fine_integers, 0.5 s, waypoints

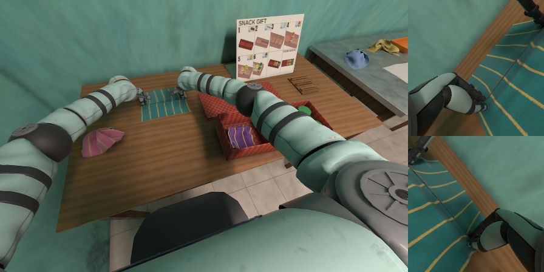R 700 -91 13, 0 0 -100, 99 11 0, 0, tips 10 31 105, 15 41 105, 3 43 106. L 700 109 14, 0 0 -100, -99 11 0, 0, tips 14 -29 106, 20 -42 105, 4 -41 106. Base. Head -17 52. Camera 131 -22 544, 48 -18 -86, -29 -96 4
69993,-9073,1344,21003,23343,63,0,1024,3124,10468,1481,4140,10505,318,4251,10589,70016,10864,1428,-20973,23376,-27,0,1367,-2945,10580,2024,-4153,10540,438,-4141,10566,0,0,0,-2998,9017

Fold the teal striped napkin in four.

70082,-9293,2275,21018,23359,2,0,1393,4823,9917,1647,2952,10002,379,3654,10303,70088,10916,2442,-20974,23382,32,0,1441,-4835,9957,1675,-3086,10133,431,-3593,10278,5,13,-1,-2994,9017
